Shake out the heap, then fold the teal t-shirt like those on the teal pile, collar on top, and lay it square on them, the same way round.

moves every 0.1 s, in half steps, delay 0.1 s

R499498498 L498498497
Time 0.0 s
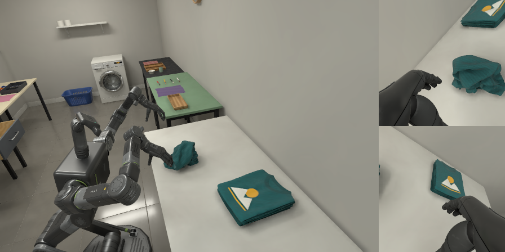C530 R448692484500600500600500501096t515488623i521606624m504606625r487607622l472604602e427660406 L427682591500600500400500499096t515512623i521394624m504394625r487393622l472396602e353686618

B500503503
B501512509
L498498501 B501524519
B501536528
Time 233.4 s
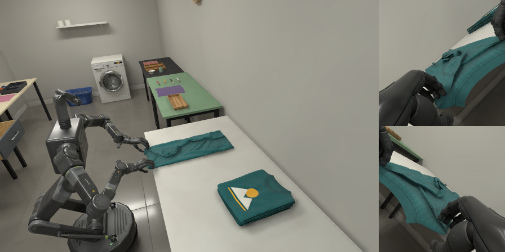C530 R411755551542585533567447552037t515521624i521573626m504575626r487570622l472574609e370723443 L394755607553585498415553503036t515479624i521429625m504427625r487430622l473426609e297719670

R502496503t500504500i500494500m500494499r500495500l501495500 L504494500t500496500i500505500m500505500r500505500l500504500
R504496502t500504500m500494500r500495500l501494500 L504494500t500496500i500505500m500505500r500505500l500505500
R504494502t500504500i500495500m500495500r500495500l500495500 L504494500t500495500i500505500m500506500r500505500l500505500
R504494502t500504500i500493500m500494500r500495500l500495500 L504494500t500495500i500506500m500506500r500505500l500505500
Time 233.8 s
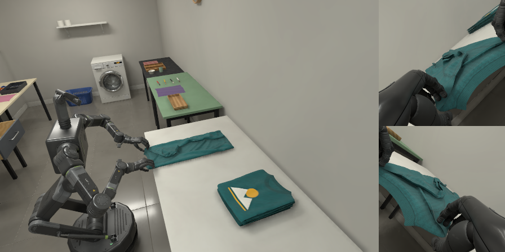C530 R412755552542585533567447552028t515526624i521567626m504570626r487564622l473568609e371723444 L395755607553585498415553503026t515474624i521434626m504432626r487436622l472431609e298718670

R502494503t500504500m500494500r500495500l500495500 L504494500t500495500i500506500m500506500r500505500l500505500
R502496503t500504500i500493500m500494500r500494500l500494500 L504494500t500495500i500506500m500506500r500505500l500506500
R502496503t500504500i500492499m500493499r500494500l500494500 L504496500t500495500i500507500m500507500r500505500l500506500
R504494502t500505500i500492499m500493499r500494500l500494500 L504496500t500495500i500507500m500507499r500506500l500506500
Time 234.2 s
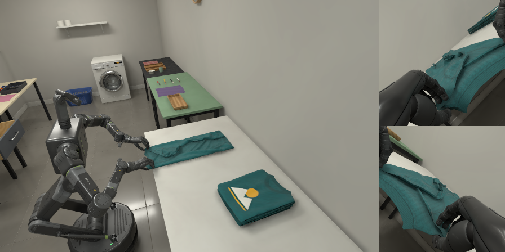C530 R413754552542585533567447552017t515530624i521561626m504564626r487558622l472561609e371722444 L396754607553585498415553503015t515469625i521441626m504439626r487442622l472437609e299718670

R504494502t499505500i500492499m500493499r500494500l500494500 L504494500t500495500i500507499m500507499r500506500l500506500
R504494502t499505500i500493500m500494500r500494500l500494500 L504494500t499494500i499508499m500508499r500506500l500506500
Rt500505500i500494500m500494500r500494500l500494500 Lt499493499i499507498m500507499r500506500l500506500
Rt500506499i500493498m500494499 Lt499492499m500508498l501506500
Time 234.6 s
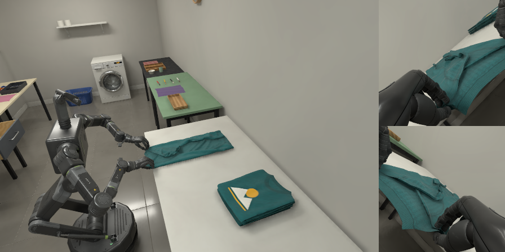C530 R414753553542585533567447552005t515535625i521554626m504557626r487550622l472554610e372722445 L397753607553585498415553503005t516465625i521447626m504444627r487449622l472445610e300718670

Rt500507500m500493499 Lt500494498i500503499m501504498
Rt500503499i499497499m501492499 Lt500487496i499507498m501506497
Rm501492499 Lt501479493i499511496m501508496
Rt501514496i499493498m501495497 Lt502475490i499514494m501510495
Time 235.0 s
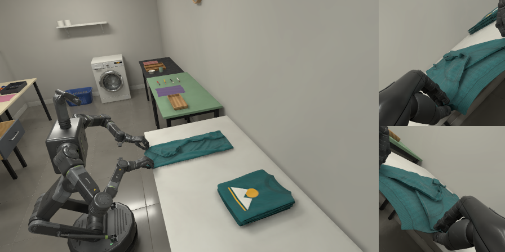C530 R414752553542585533567447552002t515534626i522550625m503554627r487546622l472550610e372722445 L397752607553585498415553503002t516464625i521448626m504446627r487453622l473451610e300718670

Rt502522493i499489496m501494496
Rt502528490i498486494m501492495
Li496513495
hold
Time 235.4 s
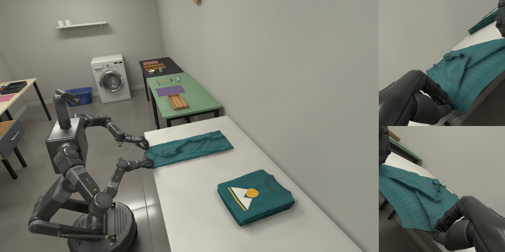C530 R414752553542585533567447552001t515536625i521551626m504553627r487546622l472550610e372722445 L397752607553585498415553503000t517463625i524449626m504446627r487454622l473451610e300718670

hold
hold
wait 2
R499496498 L500494500500498500500
R500488500500502500500 L500486500500496500500
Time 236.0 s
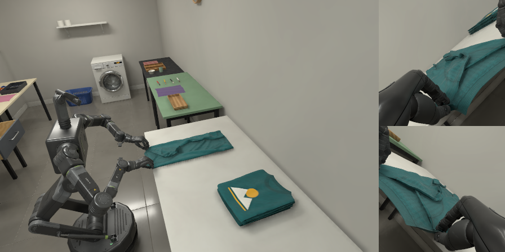C530 R414752553542585533567447552001t513536625i517551626m505553627r487546622l472550610e372722445 L397752607553585498415553503001t515463625i521449626m504446627r487454622l473451610e300718670

R502478499500506500500 L500476500500494500500t502476491
R501468502500506500500 L500468500500494500500
R501464502500506500500 L500464500500494500500
R504464502500506500500e516488511 L501464502500494500500
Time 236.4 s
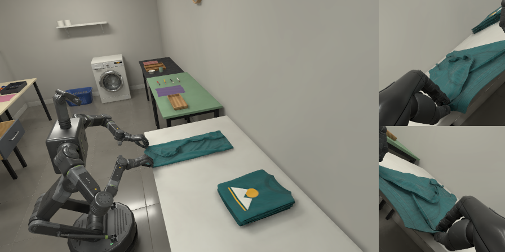C530 R414748553543585531569447550001t513536625i517551626m505552626r487546622l472550610e373722446 L397748607553585500415553500000t515463625i521449626m504447627r487454622l473451610e301718670

R507464503500506500500e519486511 L504462502
R510460505 L510460505502496499500
R519460507 L519460507
R526462507 L526462507
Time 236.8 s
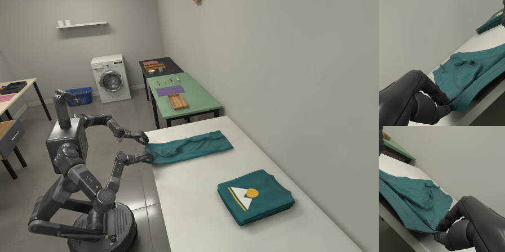C530 R416741554544585530570447547001t513536625i517551626m505552626r487546622l472550610e377719448 L399741608553585502415553497000t515463625i521449626m505447627r487454622l473451610e304716670

R530464509 L530464509e522476505
R531464511 L531464511
R536458512 L535458511
R541456512 L541456512
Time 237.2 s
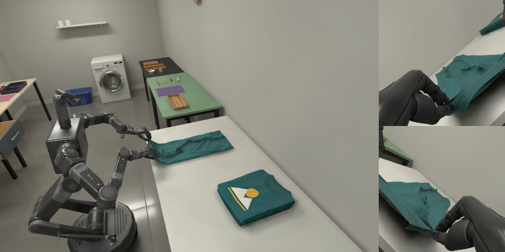C530 R422734556544585530570447548001t513536625i517551626m505552626r487546622l472550610e380716450 L405734610553585502415553497000t515463625i521449626m505447626r487454622l473451610e309712671

R545452514 L545452514
R545454514 L546454516
R547454515 L546454516
R545456514e523472521 L546454516
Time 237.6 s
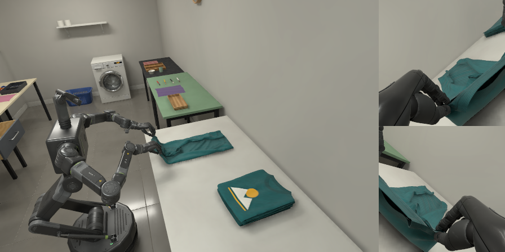C530 R432725559544585530570447548001t513536625i517551626m505552626r487546622l472550610e385712454 L415725613553585502415553497000t515463625i521449626m505447626r487454622l473451610e314707670

R545456514e523470521 L546454516
R546456516 L546454516
R547454515 L546454516e529470493
R546454513 L545454514
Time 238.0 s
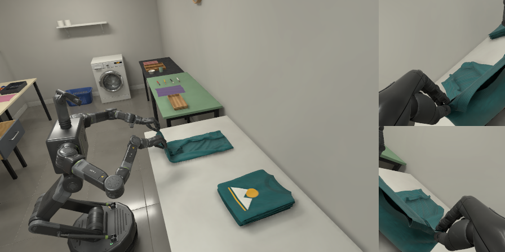C530 R441716562544585530570447548001t513536625i517551626m505552626r487546622l472550610e390706459 L424716617553585502415553497000t515463625i521449626m505447626r487454622l473451610e320703669

R544452512 L543454515
R542454513 L542454513
R543452515 L542452513
R545452514 L545450514
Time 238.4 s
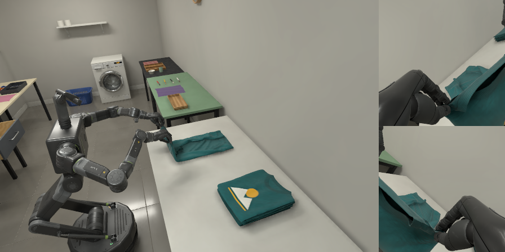C530 R451708565544585530570447548001t513536625i517551626m505552626r487546622l472550610e393701464 L434707619553585502415553497000t515463625i521449626m505447626r487454622l473451610e326697667

R545450514 L543452515
R544450512 L542452513
R542452513 L542452513
R542452513 L542450513
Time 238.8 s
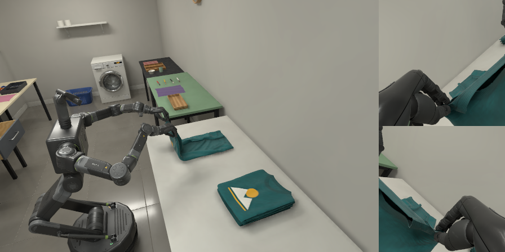C530 R460698568544585530570447548001t513536625i517551626m505552626r487546622l472550610e396695470 L443698622553585502415553497000t515463625i521449626m505447626r487454622l473451610e332692664

R542452513e513464535 L543450515e530466481
R542452513 L543452515e529464479
R544452512 L545452514
R543452515 L542452513
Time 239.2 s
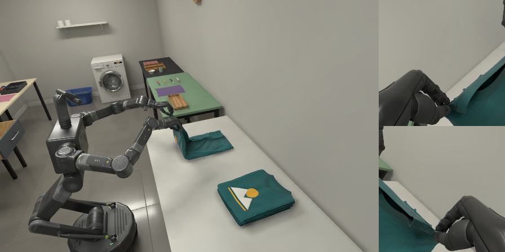C530 R469689571544585530570447548001t513536625i517551626m505552626r487546622l472550610e399689476 L452689626553585502415553497000t515463625i521449626m505447626r487454622l473451610e338686660

R545452514 L542452513
R543452515 L542452513
R542452513 L543454515
R542452513 L545452514
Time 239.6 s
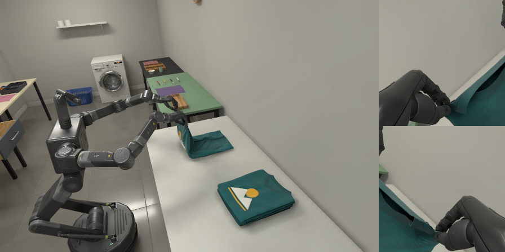C530 R478680574544585530570447548001t513536625i517551626m505552626r487546622l472550610e400682485 L461680628553585502415553497000t515463625i521449626m505447626r487454622l473451610e345680654

R544452512 L545450514
R542454513 L541454512
R535462511 L533462510
R524470508 L523470506
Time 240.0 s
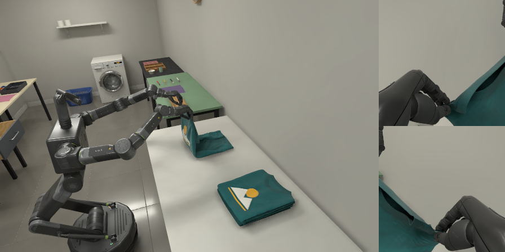C530 R488671577544585530570447548001t513536625i517551626m505552626r487546622l472550610e400675496 L471671631553585502415553497000t515463625i521449626m505447626r487454622l473451610e352673645

R511482502 L512482504
hold
hold
hold
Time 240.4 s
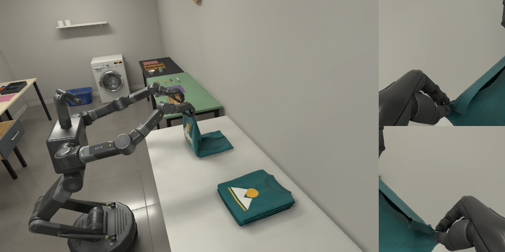C530 R490669578544585530570447548001t513536625i517551626m505552626r487546622l472550610e399671502 L473669632553585502415553497000t515463625i521449626m505447626r487454622l473451610e354669640

hold
hold
hold
L494498499
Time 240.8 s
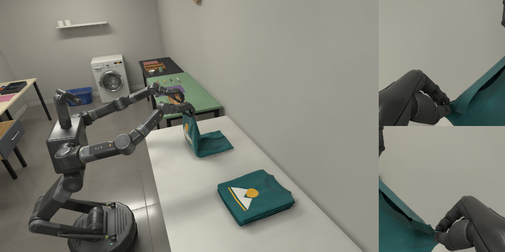C530 R490669578544585530570447548001t513536625i517551626m505552626r487546622l472550610e400671502 L473669632553585502415553497000t515463625i521449626m505447626r487454622l473451610e354670640

R496496498
hold
L496496498
hold
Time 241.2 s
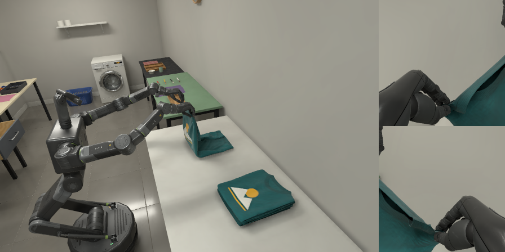C530 R490669578544585530570447547001t513536625i517551626m505552626r487546622l472550610e400671502 L473669632553585502415553497000t515463625i521449626m505447626r487454622l473451610e354670640

hold
hold
hold
hold
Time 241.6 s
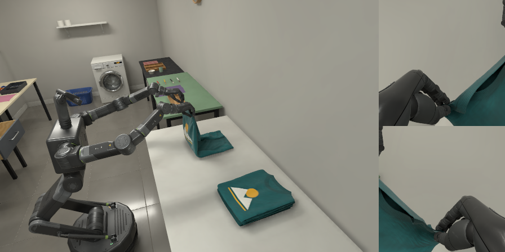C530 R490669578544585530570447547001t513536625i517551626m505552626r487546622l472550610e400671502 L473669632553585502415553497000t515463625i521449626m505447626r487454622l473451610e354670640

hold
hold
hold
hold
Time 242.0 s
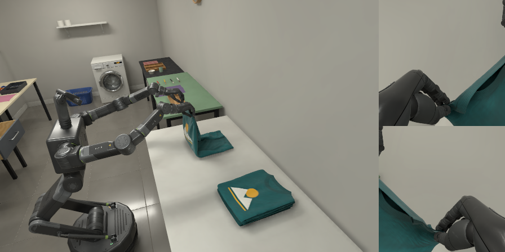C530 R490668578544585530570447547001t513536625i517551626m505552626r487546622l472550610e400671502 L473669632553585502415553497000t515463625i521449626m505447626r487454622l473451610e354670640

hold
hold
hold
hold
hold
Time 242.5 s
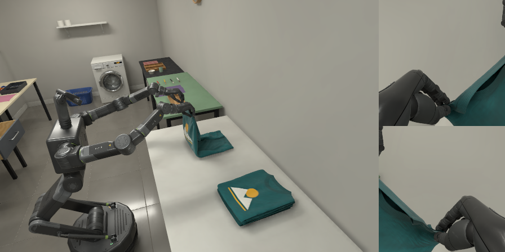C530 R490669578544585530570447547001t513536625i517551626m505552626r487546622l472550610e400671502 L473669632553585502415553497000t515463625i521449626m505447626r487454622l473451610e354670640

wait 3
R485506495 L485506495
R475514490 L476514492500502500500
R463528486 L462526489
R454534484500498500500 L453532485e469528548
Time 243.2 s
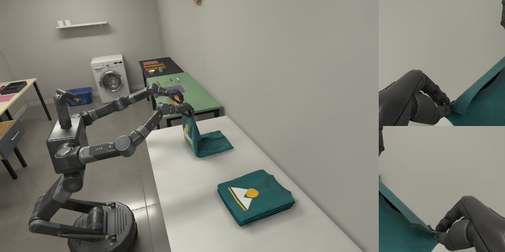C530 R488670577544585530570447547001t513536625i517551626m505552626r487546622l472550610e400673498 L471670632553585502415553498000t515463625i521449626m505447626r487454622l473451610e353672643

R446540482e502534440 L447540484500502500500e464530552
R446538482500496500500 L447540484
R448538481 L448540481498502501500
R450540482 L448540481498502501500
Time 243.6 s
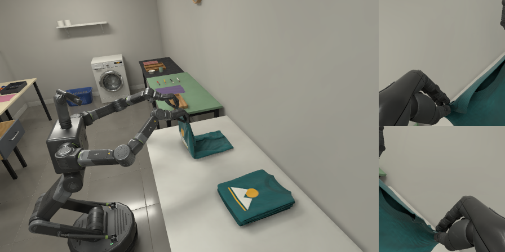C530 R479678574544584530569446548001t513536625i517551626m505552626r487546622l472550610e401680486 L462678629554584502416554498000t515463625i521449626m505447626r487454622l473451610e346677653

R449542483 L449540483500504500500
R449542483500498500500 L450540485
R449542483 L450542485
R449542483 L449542483
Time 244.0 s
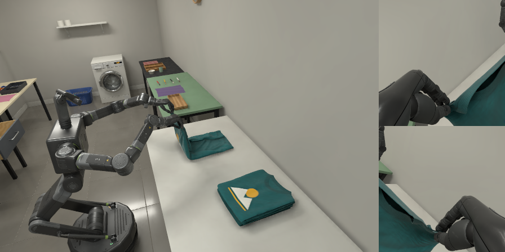C530 R469686571544584531569446549001t513536625i517551626m505552626r487546622l472550610e399687477 L452686625554584500416554500000t515463625i521448626m505447626r487454622l473451610e339684660

R451542484499498503500 L451542484
R451542484 L451542484
R451542484e488522467 L451544484e470520519
R451544484e487522468 L451544484
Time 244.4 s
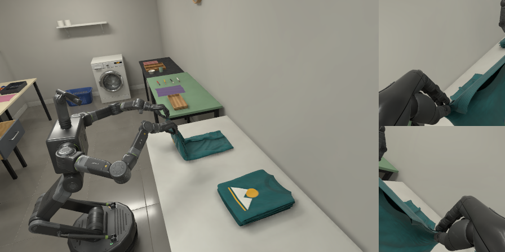C530 R459695568543585531569447550001t513536625i517551626m505552626r487546622l472550610e397693469 L442695622554584500416554500000t515463625i521448626m505447626r487454622l473451610e332690665

R451544484e485524469 L451544484
R453542485 L451542484
R453544485 L453544485
R454544484 L454544484
